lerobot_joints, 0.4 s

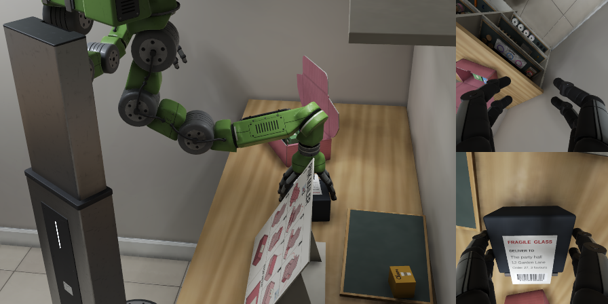R joints 46 -19 65 57 52 -128 -134, 376 -465 925, 8 7 -99, -71 71 0, 126, tips 19 -75 147, 18 74 147, -18 74 147, -18 -74 147. L joints 26 -8 80 44 79 -135 -70, 553 294 1087, 30 -36 -88, 30 91 -27, 70, tips 18 43 147, 18 -43 147, -18 -43 147, -18 43 147. Torso joints 807. Base. Camera -883 -1430 1931, 61 63 -48, 70 -71 -3
{"right_j1.pos": 46.1, "right_j2.pos": -19.4, "right_j3.pos": 65.4, "right_j4.pos": 56.8, "right_j5.pos": 52.2, "right_j6.pos": -128.4, "right_j7.pos": -133.6, "right_grip.pos": 100, "right_thumb_x.pos": 18.5, "right_thumb_y.pos": -75.1, "right_thumb_z.pos": 146.7, "right_index_x.pos": 18.4, "right_index_y.pos": 73.9, "right_index_z.pos": 146.6, "right_middle_x.pos": -18.4, "right_middle_y.pos": 74.0, "right_middle_z.pos": 146.6, "right_ring_x.pos": -18.4, "right_ring_y.pos": -74.4, "right_ring_z.pos": 147.2, "left_j1.pos": 25.6, "left_j2.pos": -8.2, "left_j3.pos": 80.2, "left_j4.pos": 43.9, "left_j5.pos": 78.8, "left_j6.pos": -134.7, "left_j7.pos": -69.7, "left_grip.pos": 55, "left_thumb_x.pos": 18.2, "left_thumb_y.pos": 42.6, "left_thumb_z.pos": 146.7, "left_index_x.pos": 18.4, "left_index_y.pos": -43.0, "left_index_z.pos": 147.0, "left_middle_x.pos": -18.4, "left_middle_y.pos": -42.6, "left_middle_z.pos": 146.7, "left_ring_x.pos": -18.4, "left_ring_y.pos": 42.6, "left_ring_z.pos": 146.7, "t1.pos": 806.7, "forward.pos": 0.0, "left.pos": 0.0, "turn_left.pos": 0.0}

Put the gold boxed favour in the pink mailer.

{"right_j1.pos": 46.2, "right_j2.pos": -20.5, "right_j3.pos": 73.2, "right_j4.pos": 54.5, "right_j5.pos": 57.1, "right_j6.pos": -135.6, "right_j7.pos": -126.4, "right_grip.pos": 100, "right_thumb_x.pos": 18.5, "right_thumb_y.pos": -74.5, "right_thumb_z.pos": 145.9, "right_index_x.pos": 18.4, "right_index_y.pos": 73.8, "right_index_z.pos": 146.7, "right_middle_x.pos": -18.4, "right_middle_y.pos": 73.8, "right_middle_z.pos": 146.7, "right_ring_x.pos": -18.4, "right_ring_y.pos": -74.2, "right_ring_z.pos": 146.3, "left_j1.pos": 25.5, "left_j2.pos": -8.2, "left_j3.pos": 80.3, "left_j4.pos": 43.9, "left_j5.pos": 78.8, "left_j6.pos": -134.8, "left_j7.pos": -69.7, "left_grip.pos": 55, "left_thumb_x.pos": 18.3, "left_thumb_y.pos": 43.0, "left_thumb_z.pos": 146.1, "left_index_x.pos": 18.4, "left_index_y.pos": -42.7, "left_index_z.pos": 146.9, "left_middle_x.pos": -18.4, "left_middle_y.pos": -42.4, "left_middle_z.pos": 146.7, "left_ring_x.pos": -18.4, "left_ring_y.pos": 42.3, "left_ring_z.pos": 146.1, "t1.pos": 806.7, "forward.pos": 0.0, "left.pos": 0.0, "turn_left.pos": 0.0}
